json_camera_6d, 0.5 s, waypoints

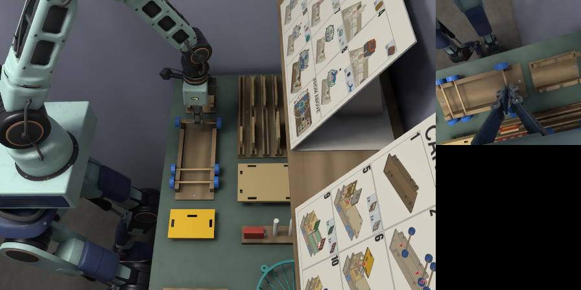R -55 -68 1241, 0 57 82, 4 -82 57, 3. Base. Camera 1024, -7 -57 -82
{"arm": {"position": [-0.055, -0.068, 1.241], "rotation": [-0.999, -0.032, 0.019, 0.037, -0.822, 0.568], "gripper": 0.003}, "base": [0.000, 0.000, 0.000]}

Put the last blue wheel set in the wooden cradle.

{"arm": {"position": [-0.057, -0.061, 1.250], "rotation": [-0.999, -0.031, 0.020, 0.037, -0.822, 0.568], "gripper": 0.000}, "base": [0.000, 0.000, 0.000]}
